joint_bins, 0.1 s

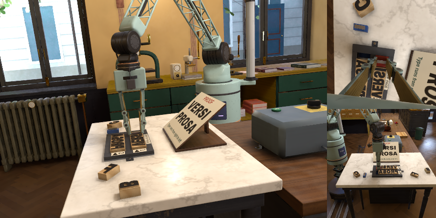R joints 18 46 93 0 42 -43, 831 -254 43, 0 0 -100, -44 90 0, 36. Torso joints 196. Base. Camera 1795 174 356, -93 -29 -23, -28 96 -8

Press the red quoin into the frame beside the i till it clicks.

128 127 128 128 129 128 44 128 128 128 128
